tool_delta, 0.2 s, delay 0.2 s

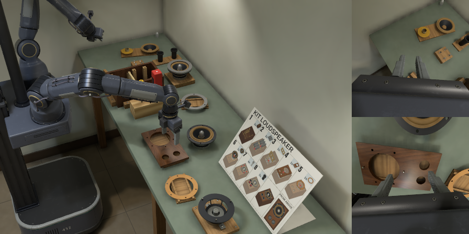R -22 1210 1339, 0 100 0, 60 -1 -80, 79. L -420 1092 2003, 15 73 67, 97 0 -23, 24. Base. Camera 2109, 0 63 77, 100 0 0

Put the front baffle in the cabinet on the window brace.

R501499535500500500500 L500500500 B500500500
